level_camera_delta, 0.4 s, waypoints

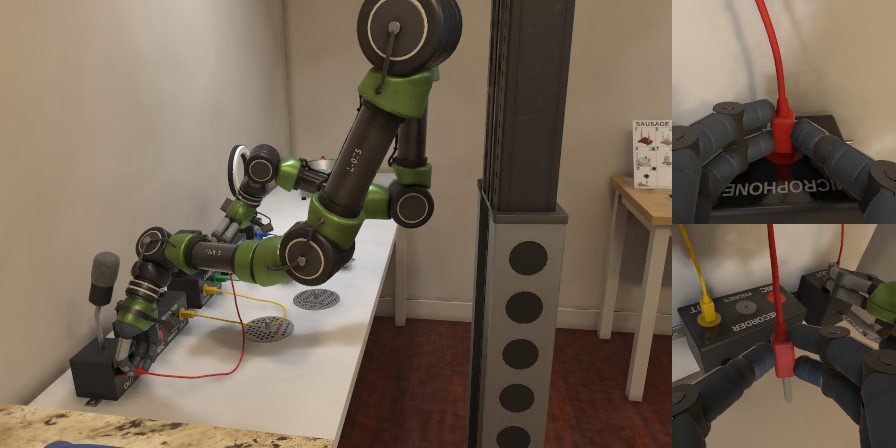R -288 464 1180, -49 70 -51, 9 -54 -84, 8, tips 0 -13 145, 12 12 147, -12 12 146. L -409 602 955, -17 99 1, -32 -5 -95, 8, tips 0 12 144, 12 -14 146, -12 -12 147. Base. Camera 653, -1 32 95, 100 3 0

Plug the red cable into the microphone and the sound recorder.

R499509493501500496492t500521490i500479490m500483492 L510490496499499501515t500510501i500490500m500488499 B500500500
